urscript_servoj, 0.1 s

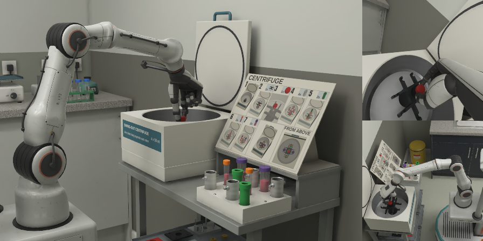R joints -12 12 89 1 51 -37, 679 193 199, 0 0 -100, 88 48 0, 12, tips 21 43 176, 22 92 178, 9 61 102, -14 57 91, -30 56 81. Torso joints 345. Base. Camera -341 -1316 531, 55 81 -19, 83 -56 0
servoj([-0.2101, 0.2089, 1.5593, 0.0208, 0.8872, -0.6535])
rq_move(232)
set_thumb([0.021, 0.043, 0.176])
set_index([0.022, 0.092, 0.178])
set_middle([0.009, 0.061, 0.102])
set_ring([-0.014, 0.057, 0.091])
set_little([-0.030, 0.056, 0.081])
set_torso([0.345])
set_base([0.000, 0.000, 0.0000])

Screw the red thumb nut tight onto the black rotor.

servoj([-0.2162, 0.2028, 1.5667, -0.0030, 0.8776, -0.6059])
rq_move(255)
set_thumb([0.023, 0.064, 0.170])
set_index([0.026, 0.067, 0.170])
set_middle([0.009, 0.062, 0.097])
set_ring([-0.014, 0.057, 0.087])
set_little([-0.029, 0.057, 0.078])
set_base([0.000, 0.000, -0.0001])
